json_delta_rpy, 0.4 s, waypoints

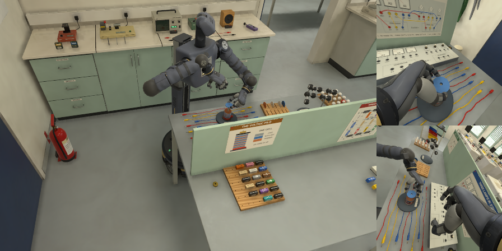R 358 -210 349, -6 9 -99, 84 54 0, 40, tips 15 9 116, 15 85 117, 7 43 74, -10 40 66, -22 39 60. L 384 -54 138, -53 -48 -70, -68 74 0, 29, tips 14 -16 124, 15 -76 125, 6 -44 65, -10 -42 58, -22 -41 52. Base. Camera 1008 -1283 1238, -45 56 -70, 76 65 3

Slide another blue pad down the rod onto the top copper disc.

{"right": {"position": {"x": 0.0, "y": -0.1, "z": 0.0}, "thumb": {"thumb_x": 0.1, "thumb_y": 0.0, "thumb_z": 0.0}, "index": {"index_x": -0.1, "index_y": 0.8, "index_z": 0.5}, "middle": {"middle_x": 0.0, "middle_y": 0.0, "middle_z": 0.1}, "ring": {"ring_x": 0.0, "ring_y": 0.0, "ring_z": -0.1}, "little": {"little_x": 0.4, "little_y": 0.5, "little_z": -0.3}}, "left": {"position": {"x": 0.2, "y": -1.9, "z": -6.5}, "grip": 0.15, "thumb": {"thumb_x": 0.1, "thumb_y": -7.9, "thumb_z": -0.9}, "index": {"index_x": 1.2, "index_y": 7.7, "index_z": -0.8}, "middle": {"middle_x": 0.0, "middle_y": 0.0, "middle_z": -0.1}, "ring": {"ring_x": -0.1, "ring_y": -0.2, "ring_z": -0.1}, "little": {"little_x": 0.5, "little_y": 0.8, "little_z": -0.3}}, "base": {"forward": -0.1, "left": 0.0, "turn_left": 0.0}}
